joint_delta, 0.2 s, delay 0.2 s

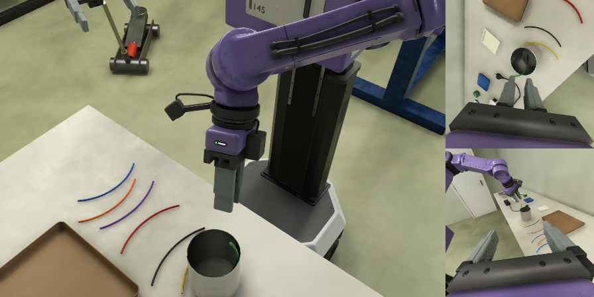R joints 145 98 46 127 132 55 -71, 439 -204 299, 34 91 -26, 94 -35 0, 94. L joints 135 33 47 99 76 81 -41, 584 208 204, 37 21 -91, -88 -24 -41, 22. Torso joints 745. Camera 892 449 742, -53 -43 -74, -63 78 0

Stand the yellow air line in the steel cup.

R500500500500500499501500 L495577532577505466708500
